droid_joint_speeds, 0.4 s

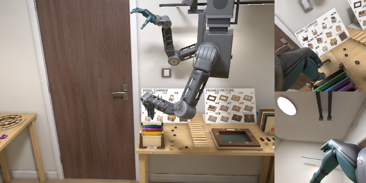R joints 61 7 -34 119 19 -56 50, 503 92 879, 53 77 -34, 48 6 88, 96, tips 15 -12 123, 21 106 124, 4 106 125, -13 107 122. L joints 12 23 -38 92 54 -63 -44, 420 52 168, -8 -2 -100, -27 96 0, 23, tips 15 -28 124, 21 -66 126, 4 -66 125, -12 -66 121. Torso joints 699. Base. Camera -78 1636 992, 34 -87 -35, -94 -35 -3

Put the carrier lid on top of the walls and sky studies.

[0.00, 0.00, 0.00, 0.00, 0.00, 0.00, 0.00, 0.00, 0.000, 0.000, 0.000, 0.000, 0.000, 0.000, 0.000, 0.000, 0.000, 0.000, 0.000, 0.000, 0.28, -0.52, -0.19, -0.68, -0.15, 0.14, 0.04, 0.76, 0.000, 0.000, 0.000, 0.000, 0.000, 0.000, 0.000, 0.000, 0.000, 0.000, 0.000, 0.000, 0.000, 0.000, 0.000, 0.000]
